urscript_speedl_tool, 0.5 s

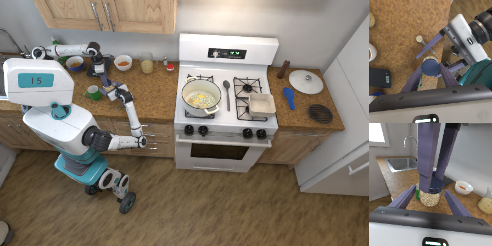R -499 1088 1021, -66 34 67, 71 0 70, 96. L -493 1040 1015, 0 100 0, 21 0 -98, 57. Base. Camera 2216, 2 83 56, 100 -2 0

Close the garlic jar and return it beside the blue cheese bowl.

speedl(in_tool([-0.008, 0.026, -0.172, -0.04, -0.04, 0.04]), a=5) # right
rq_move(75) # right
speedl(in_tool([-0.006, -0.004, 0.001, 0.00, 0.00, 0.00]), a=5) # left
rq_move(159) # left
set_base([0.000, 0.000, 0.000])
